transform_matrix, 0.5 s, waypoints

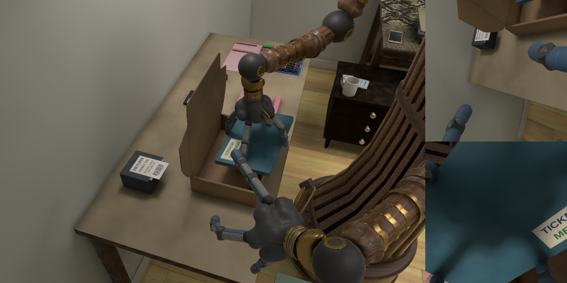R 544 63 934, -11 3 -99, 90 -41 -12, 189, tips 0 -104 180, 137 0 166, 0 105 179, -138 0 165. L 629 478 1098, 47 -71 -53, -87 -47 -14, 115, tips 0 68 179, 140 0 163, 0 -67 179, -146 0 157. Base. Camera 692 925 1776, 0 -71 -71, -100 1 -1
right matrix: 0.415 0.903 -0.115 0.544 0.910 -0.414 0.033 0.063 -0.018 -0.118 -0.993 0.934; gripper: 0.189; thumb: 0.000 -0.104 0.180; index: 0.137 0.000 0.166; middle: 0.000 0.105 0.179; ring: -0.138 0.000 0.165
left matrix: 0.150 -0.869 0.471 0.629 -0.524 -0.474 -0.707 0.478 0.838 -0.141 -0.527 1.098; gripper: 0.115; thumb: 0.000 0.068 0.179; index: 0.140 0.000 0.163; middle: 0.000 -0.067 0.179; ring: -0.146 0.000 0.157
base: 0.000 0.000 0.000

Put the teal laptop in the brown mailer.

right matrix: 0.331 0.929 -0.164 0.568 0.944 -0.325 0.061 0.087 0.004 -0.175 -0.985 0.935; gripper: 0.174; thumb: 0.000 -0.070 0.184; index: 0.130 0.000 0.170; middle: 0.000 0.051 0.182; ring: -0.130 0.000 0.170
left matrix: 0.146 -0.868 0.474 0.628 -0.521 -0.475 -0.709 0.477 0.841 -0.144 -0.521 1.098; thumb: 0.000 0.067 0.179; index: 0.146 0.000 0.157
base: 0.000 0.000 -0.001
